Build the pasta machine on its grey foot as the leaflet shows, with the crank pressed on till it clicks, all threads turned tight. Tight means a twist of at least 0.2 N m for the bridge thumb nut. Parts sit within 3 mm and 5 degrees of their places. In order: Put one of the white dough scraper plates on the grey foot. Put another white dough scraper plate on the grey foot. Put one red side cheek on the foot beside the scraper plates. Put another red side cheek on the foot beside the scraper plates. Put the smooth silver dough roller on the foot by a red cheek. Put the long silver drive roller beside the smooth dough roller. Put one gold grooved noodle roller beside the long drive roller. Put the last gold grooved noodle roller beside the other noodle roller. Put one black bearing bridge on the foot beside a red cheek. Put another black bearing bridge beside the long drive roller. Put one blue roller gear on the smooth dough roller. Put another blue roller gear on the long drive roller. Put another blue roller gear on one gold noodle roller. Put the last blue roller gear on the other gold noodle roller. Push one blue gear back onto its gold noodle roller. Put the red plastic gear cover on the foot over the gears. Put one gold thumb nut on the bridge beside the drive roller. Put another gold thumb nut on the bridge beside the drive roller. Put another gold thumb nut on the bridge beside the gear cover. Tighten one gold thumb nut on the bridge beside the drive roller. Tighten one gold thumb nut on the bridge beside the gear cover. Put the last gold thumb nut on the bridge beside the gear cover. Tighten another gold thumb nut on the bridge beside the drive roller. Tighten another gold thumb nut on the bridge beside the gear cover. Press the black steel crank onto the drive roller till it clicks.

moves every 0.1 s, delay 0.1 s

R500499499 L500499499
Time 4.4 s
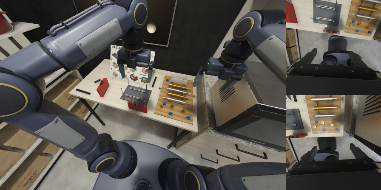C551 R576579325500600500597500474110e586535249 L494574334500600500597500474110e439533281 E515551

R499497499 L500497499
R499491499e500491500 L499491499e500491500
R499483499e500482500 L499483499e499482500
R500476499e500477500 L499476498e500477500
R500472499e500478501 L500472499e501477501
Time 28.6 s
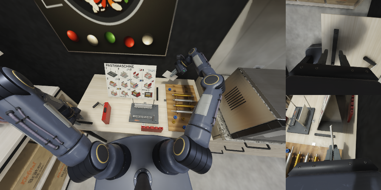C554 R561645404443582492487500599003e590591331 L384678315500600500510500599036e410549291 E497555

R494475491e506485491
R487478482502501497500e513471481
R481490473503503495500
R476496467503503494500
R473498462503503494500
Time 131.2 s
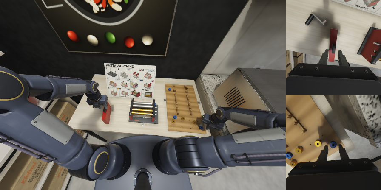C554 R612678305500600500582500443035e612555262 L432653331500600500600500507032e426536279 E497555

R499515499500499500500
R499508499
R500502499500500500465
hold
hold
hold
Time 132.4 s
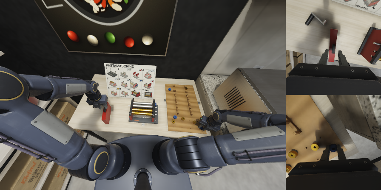C554 R612684305500600500583500444023e615558264 L432653331500600500600500507032e426536279 E497555

R496474500e484482488
R487473504502499506500
R477479508504497512500
R471487512506496516500
R467493514507495518500
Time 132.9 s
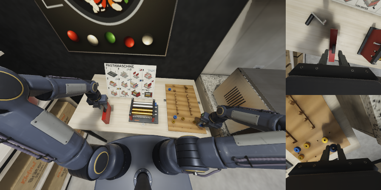C554 R604672308486599505583514447023e611553257 L432653331500600500600500507032e426536279 E497555

R466495515507495518500
R465494514506495518500e521525486
R465494514506495518500
R466494514507495518500
R466494514507496518500
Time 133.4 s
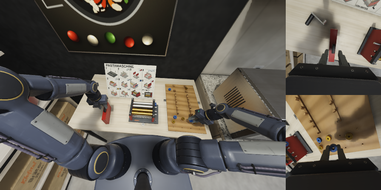C554 R586670316454588513578547458023e621566251 L432653331500600500600500507032e426536279 E497555

R466493513506496518500
R465492513506495518500
R466492513507495518500
R466492513507495518500e517544502
R467492513506495518500e516546503
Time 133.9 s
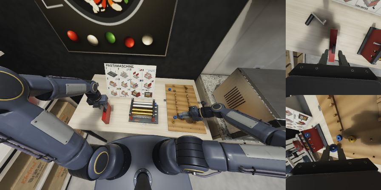C554 R568666324427566517560574472023e630586251 L432653331500600500600500507032e426536279 E497555

R467492513506495518500
R467492513507495518500
R468492512507496517500
R467491511506496518500
R469491512506496517500
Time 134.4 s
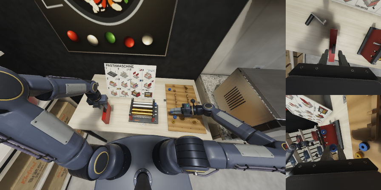C554 R551662331408536515534593486023e635611256 L432653331500600500600500507032e426536279 E497555

R469491512506495517500
R468492512507495518500
R470493510506496517500e490552517
R475498508505496514500
R481504506504497511500
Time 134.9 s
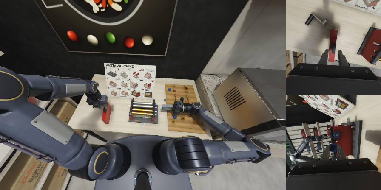C554 R535659337401505509505600498023e632636266 L432653331500600500600500507032e426536279 E497555

R487513504
R491517501501500502500
R495512500
hold
hold
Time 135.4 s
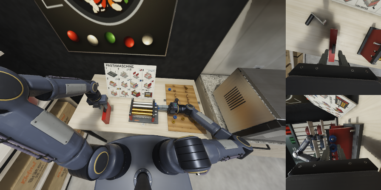C554 R531665338400500508500600500023e629645269 L432653331500600500600500507032e426536279 E497555

hold
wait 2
R498499499
R495499499
R494499499
R494499499
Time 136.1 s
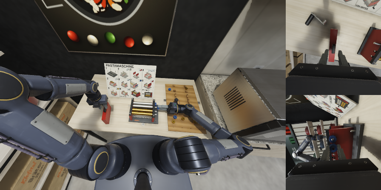C554 R530665338400500508500600500023e628645269 L432653331500600500600500507032e426536279 E497555

R494499499
R493499499
R493499499
R494500500
R494500500
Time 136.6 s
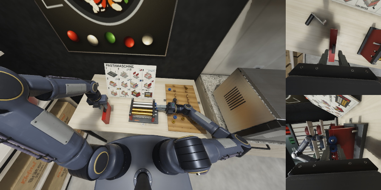C554 R527664339400500508500600500023e628645271 L432653331500600500600500507032e426536279 E497555

R494500500
hold
R499499499
hold
hold
R500499499500499500510
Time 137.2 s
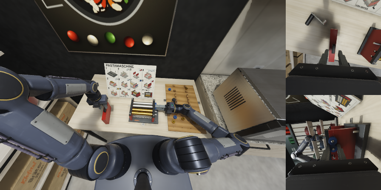C554 R525664339400500508500600500023e628646272 L432653331500600500600500507032e426536279 E497555

R500499499500499500509
hold
R500500499
hold
hold
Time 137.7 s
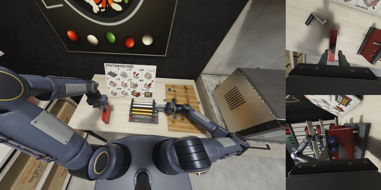C554 R525665339400500507500600500032e628646272 L432653331500600500600500507032e426536279 E497555

hold
R502499499
R511499498
R521500496500501498500
R521502495499501492500e510479488
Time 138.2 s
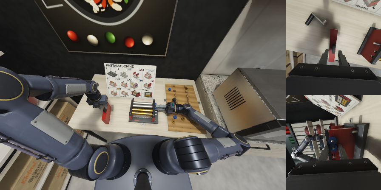C554 R529665338400500508500600500032e629644270 L432653331500600500600500507032e426536279 E497555

R516504495498501485500e512466496
R511505496497501482500
R511506495497502482500
R512506494497502482500
R513505494497502481500
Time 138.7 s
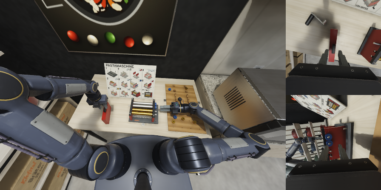C554 R537667336404528510528596495032e634622269 L432653331500600500600500507032e426536279 E497555

R513505495497501481500
R513505495497501482500
R513505494497502483500
R513505494497502482500
R513505494497501481500
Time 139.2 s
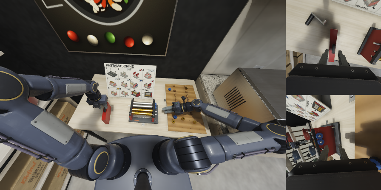C554 R544670334419558510557581488032e632596274 L432653331500600500600500507032e426536279 E497555

R514504494497501481500e484454513
R515504494497502482500
R514504494497502482500
R514504493497501482500
R515503494497501482500
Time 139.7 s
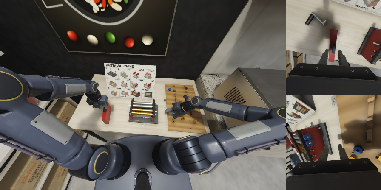C554 R552673331444582508580557482032e622572281 L432653331500600500600500507032e426536279 E497555

R516503494497501482500
R516502494497501481500
R515502493497502481500
R515502493497502482500
R516502493497502482500
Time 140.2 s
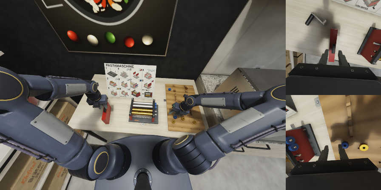C554 R560675328474596504594526478032e605556289 L432653331500600500600500507032e426536279 E497555

R516501494497501482500
R512500495497501485500
R509500496498501489500
R505500497499501494500
R502500499500500498500
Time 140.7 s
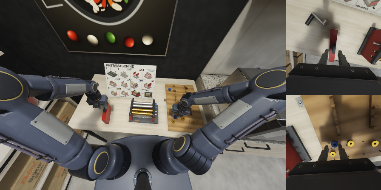C554 R567676326499600500597501475032e596551295 L432653331500600500600500507032e426536278 E497555

hold
hold
R500508499
R499517499e505513515
R499519499e505515518
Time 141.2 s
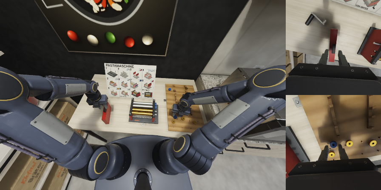C554 R567678326500600500597500475032e597554298 L432653331500600500600500507032e426536279 E497555

R500515499
R500508499
R500503499500500500468
hold
hold
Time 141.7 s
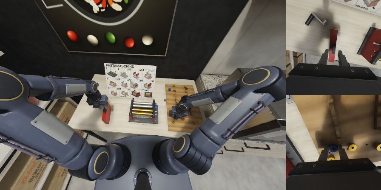C554 R567684326500600500597500475032e598557302 L432653331500600500600500507032e426536279 E497555

hold
hold
hold
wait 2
R499497499
R498486499
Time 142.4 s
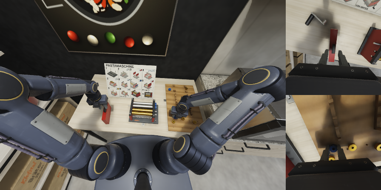C554 R567684326500600500597500475024e598557302 L432653331500600500600500507032e426536279 E497555

R495476499500500501500
R492478499501500507500
R489486500502499513500
R488491501503498517500
R487492502504498518500
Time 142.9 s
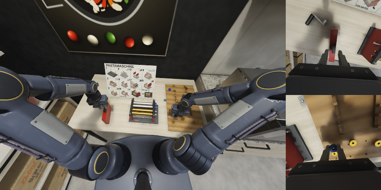C554 R563675326488599501596512476024e601553291 L432653331500600500600500507032e426536279 E497555

R485493502504499519500
R484494501503498519500
R484494501503498519500
R484493502503498519500
R485492501503499518500
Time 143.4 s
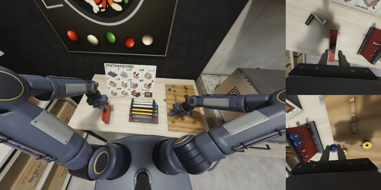C554 R555672327455589506587545480024e616564281 L432653331500600500600500507032e426536279 E497555

R485492501504499518500
R485492501504498518500e528542480
R485492501503498519500
R485492501503499519500
R485492501503499518500
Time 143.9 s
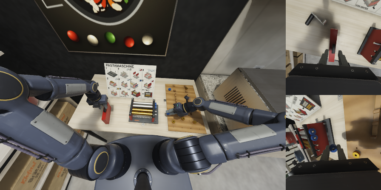C554 R547667328427568509567573486024e630585271 L432653331500600500600500507032e426536279 E497555

R485491500503498518500
R486491500503498518500
R486491501504499518500
R487491501503499518500
R487491500503498518500
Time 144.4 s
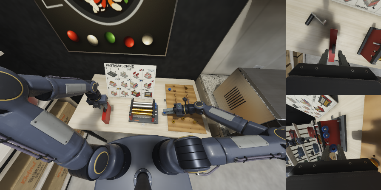C554 R540663329409540510539592493024e635609265 L432653331500600500600500507032e426536279 E497555

R488492500503498518500
R488493500503499518500
R489495500503499518500
R490498499503499515500
R490502499502499511500e491535499
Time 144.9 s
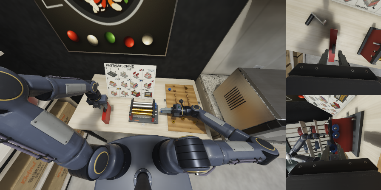C554 R534659330401507509507600498024e633633262 L432653331500600500600500507032e426536279 E497555

R491509500501499505500
R492515500
R495512499500500500500
hold
hold
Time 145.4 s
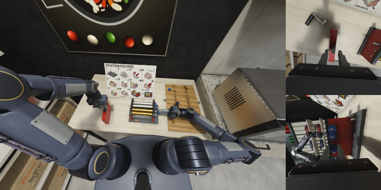C554 R530665330400500508500600500024e630641263 L432653331500600500600500507032e426536279 E497555

R500499499
hold
R498499500
R495499501
R494499501
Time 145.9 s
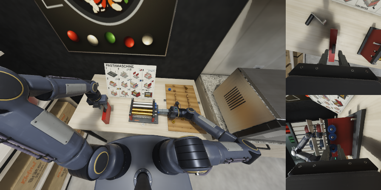C554 R530664330400500508500600500024e630641264 L432653331500600500600500507032e426536279 E497555

R494499500
R494499499
R494499499
R493499499
R491499499
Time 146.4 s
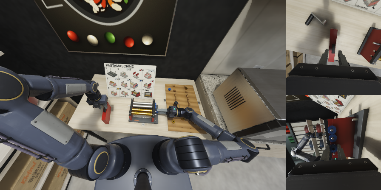C554 R527664331400500508500600500024e630641266 L432653331500600500600500507032e425536279 E497555

R489499499
R499499498
hold
hold
hold
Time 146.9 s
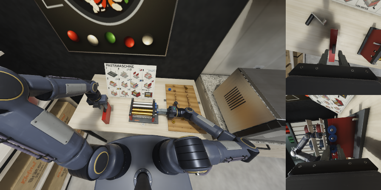C554 R528664331400500508500600500023e630641265 L432653331500600500600500507032e426536279 E497555

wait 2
R499500499
R498500499
R497499499
R496499499
R496499499
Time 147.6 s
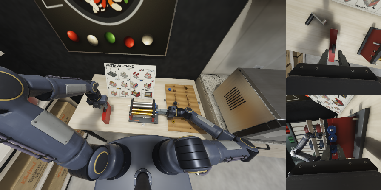C554 R527664331400500508500600500023e630641266 L432653331500600500600500507032e426536279 E497555

R496499499
R496499499
R496499499
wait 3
R496499499
hold
hold
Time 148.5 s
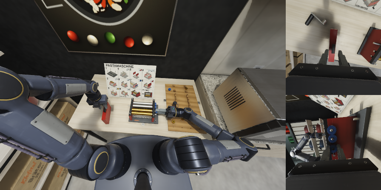C554 R525664331400500508500600500023e630642267 L432653331500600500600500507032e426536279 E497555

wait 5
R496499499
hold
hold
R496498498
R496498499
R496498500
R496498501
R496499501
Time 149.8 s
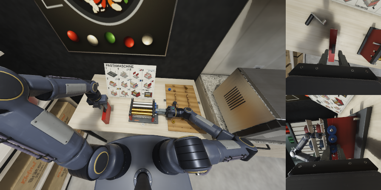C554 R525664331400500508500600500023e630642267 L432653331500600500600500507032e425536279 E497555

R497500500
hold
R496501499
hold
R496501498
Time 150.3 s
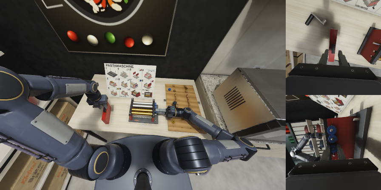C554 R525664331400500508500600500023e629642267 L432653331500600500600500507032e425536279 E497555

R496501497
R496501496
hold
R497500498
R496499499
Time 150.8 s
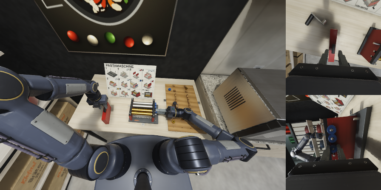C554 R525664331400499509499600500023e630642266 L432653331500600500600500507032e426536279 E497555

hold
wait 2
R496498498
R496498497
hold
R496497497
